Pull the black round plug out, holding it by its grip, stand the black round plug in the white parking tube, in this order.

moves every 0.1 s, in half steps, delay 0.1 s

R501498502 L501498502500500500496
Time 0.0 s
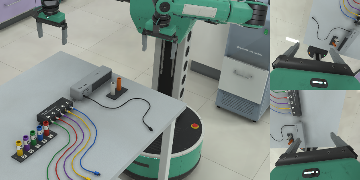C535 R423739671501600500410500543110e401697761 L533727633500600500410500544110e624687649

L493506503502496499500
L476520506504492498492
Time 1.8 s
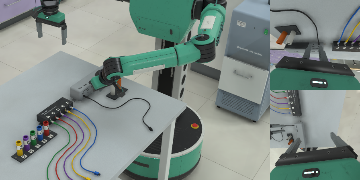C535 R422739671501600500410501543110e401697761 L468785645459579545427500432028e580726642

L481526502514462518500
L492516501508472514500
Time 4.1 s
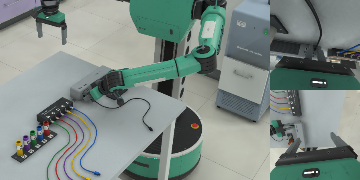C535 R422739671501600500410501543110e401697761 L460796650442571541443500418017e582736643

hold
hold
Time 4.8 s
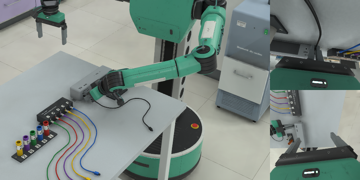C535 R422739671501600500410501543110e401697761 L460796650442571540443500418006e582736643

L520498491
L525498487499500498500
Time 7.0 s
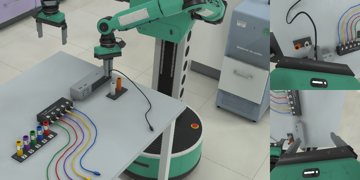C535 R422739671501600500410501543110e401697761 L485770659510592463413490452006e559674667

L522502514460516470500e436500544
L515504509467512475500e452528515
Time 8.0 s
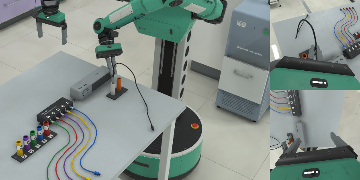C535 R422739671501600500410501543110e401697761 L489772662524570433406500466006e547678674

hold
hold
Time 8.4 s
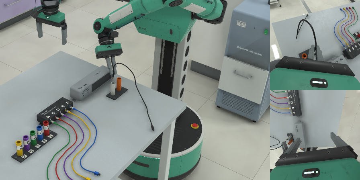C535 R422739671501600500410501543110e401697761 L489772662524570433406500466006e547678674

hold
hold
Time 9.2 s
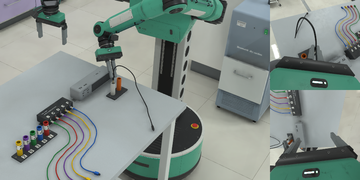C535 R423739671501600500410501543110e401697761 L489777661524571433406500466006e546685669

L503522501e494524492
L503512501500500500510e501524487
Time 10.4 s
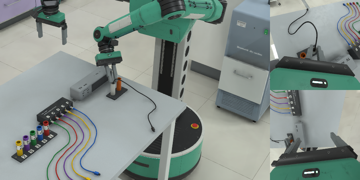C535 R422739671501600500410501543110e401697761 L489782661524571434406500466015e546689667

hold
hold
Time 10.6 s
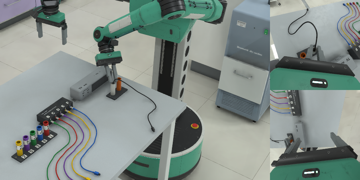C535 R422739671501600500410501543110e401697761 L489782661524571434406500466015e546689667

hold
hold
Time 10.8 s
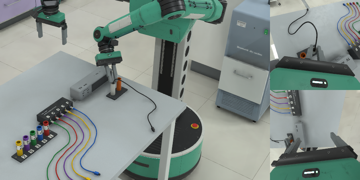C535 R422739671501600500410501543110e401697761 L489782661524571434406500466015e546689667

hold
hold
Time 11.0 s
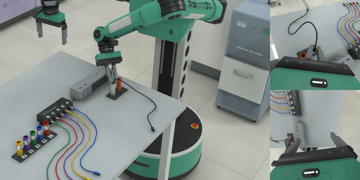C535 R422739671501600500410501543110e401697761 L489782661524571434406500466015e546689667

hold
L503496503500500500520
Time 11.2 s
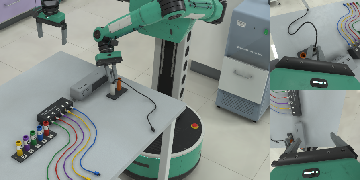C535 R422739671501600500410501543110e401697761 L489782661524571434406500466015e546689667

L501486508
L498472514500500500540
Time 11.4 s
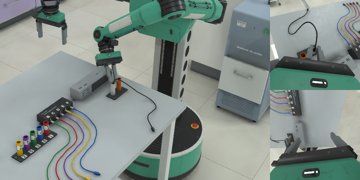C535 R422739671501600500410501543110e401697761 L489781662524571434406500466019e546689667

L492452526500500500535
L490434535500500500540
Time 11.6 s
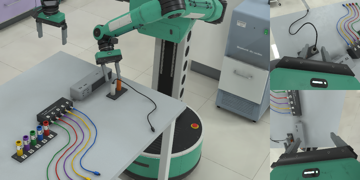C535 R423739671501600500410501543110e401697761 L488778663524571434406500466067e546686669

L488424538500500500540
L488424538
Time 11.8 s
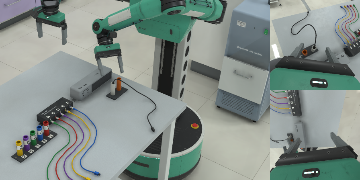C535 R422739671501600500410501543110e401697761 L487770668524571434406500466102e546682671

L492438532
L495454524
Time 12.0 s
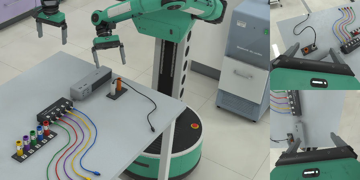C535 R423739671501600500410501543110e401697761 L485762672524571434406500466110e546678674

L499474512
hold
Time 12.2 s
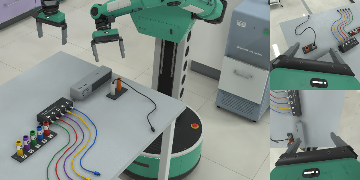C535 R423739671501600500410501543110e401697761 L484758674524571434406500466110e547677675

hold
hold
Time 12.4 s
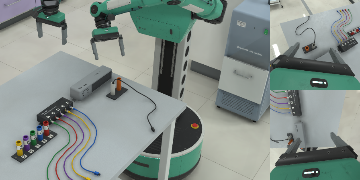C535 R422739671501600500410501543110e401697761 L484758674524571434406500466110e547677675

hold
hold
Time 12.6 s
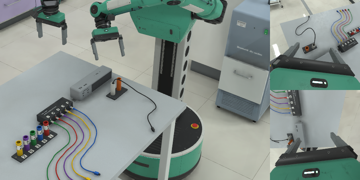C535 R423739671501600500410501543110e401697761 L484758673524571434406500466110e547677675

hold
hold
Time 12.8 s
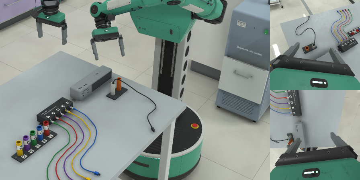C535 R423739671501600500410501543110e401697761 L484758674524571434406500466110e547677675

hold
hold
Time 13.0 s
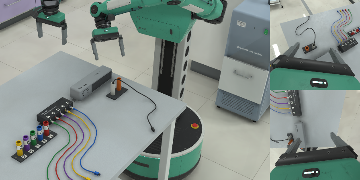C535 R422739671501600500410501543110e401697761 L484758674524571434406500466110e547677675

done
